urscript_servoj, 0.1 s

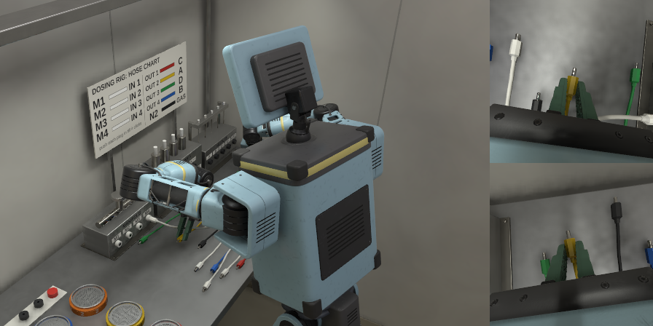R joints 95 45 -101 81 56 -81 111, 573 -412 54, 21 -47 -86, -91 -41 1, 15. L joints 103 21 -114 105 -94 96 9, 372 169 53, -12 49 -87, 97 23 0, 15. Torso joints 489. Base. Camera -768 1066 1218, 59 -62 -51, -70 -71 4
servoj([1.6578, 0.7841, -1.7664, 1.4101, 0.9704, -1.4106, 1.9291]) # right
rq_move(220) # right
servoj([1.7907, 0.3679, -1.9877, 1.8355, -1.6374, 1.6836, 0.1584]) # left
rq_move(220) # left
set_torso([0.489])
set_base([0.000, 0.000, 0.0000])

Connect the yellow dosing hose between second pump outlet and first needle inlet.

servoj([1.6870, 0.8725, -1.7661, 1.5529, 0.9490, -1.3856, 1.8352]) # right
rq_move(255) # right
servoj([1.8288, 0.3563, -1.9856, 1.9078, -1.6632, 1.7016, 0.0864]) # left
rq_move(255) # left
set_base([0.000, 0.000, 0.0001])
